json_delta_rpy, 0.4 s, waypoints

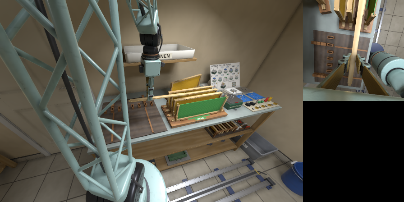R -181 -411 251, 3 -1 -100, 2 100 -1, 20. Base. Head -106 37. Camera -44 126 629, -22 -77 -60, -96 27 0

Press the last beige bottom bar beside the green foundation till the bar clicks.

{"arm": {"position": {"x": -154.0, "y": 33.6, "z": -6.8}, "rotation": {"roll": 0.7, "pitch": 1.9, "yaw": 0.0}, "grip": 0.05}, "base": {"forward": -0.2, "left": 0.1, "turn_left": 0.0}}
